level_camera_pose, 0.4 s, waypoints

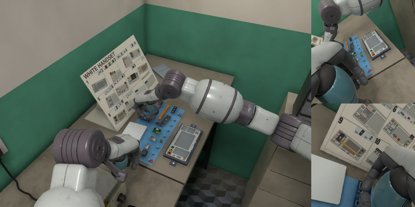R -43 772 790, 0 100 0, -81 0 59, 0, tips 24 46 134, 27 69 136, 9 54 91. L -84 632 424, 0 100 0, -45 0 -89, 30, tips 21 -33 153, 30 -83 155, 6 -83 154. Base. Camera 786, 0 66 75, 100 0 0
R489693447500600500419500559000t500500500i500500500m500500500 L479658356500600500455500411030t500500500i500500500m500500500 B500500500

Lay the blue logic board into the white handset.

R489692447500600500419500559000t501505498i501497498m500499494
